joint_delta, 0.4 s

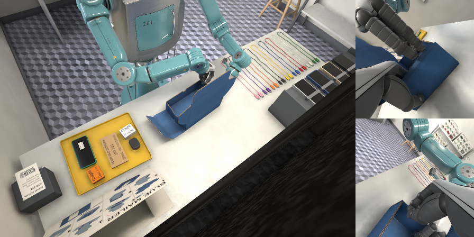R joints 64 7 -67 89 65 -72 -27, 434 93 91, 7 -4 -100, -10 99 -5, 0, tips 15 41 124, 21 51 125, 4 49 125. L joints 33 22 -23 89 72 -72 -69, 512 110 30, 20 -23 -95, -8 97 -25, 12, tips 15 -33 123, 20 -61 124, 4 -61 124. Torso joints 265. Base. Camera 892 -429 890, -38 32 -87, 56 83 6

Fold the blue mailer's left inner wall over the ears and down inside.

R486499493482492518484500t500503499i500497499m500500500 L499499500490500501493488t501496499i500505499m500506498
